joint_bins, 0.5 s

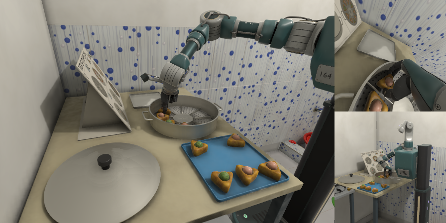R joints 100 50 -128 91 -105 93 -24, 511 -383 831, 5 -6 -100, -38 -92 4, 42, tips 15 19 125, 23 75 126, 7 75 125, -10 41 61, -22 40 55. Torso joints 650. Base. Camera 787 320 1194, -34 -83 -45, -93 37 3

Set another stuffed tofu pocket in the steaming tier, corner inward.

129 128 128 128 128 129 128 126 127 122 128 128 133 128 128 132 128 128 128 128 128 128 128 128 128 128 128
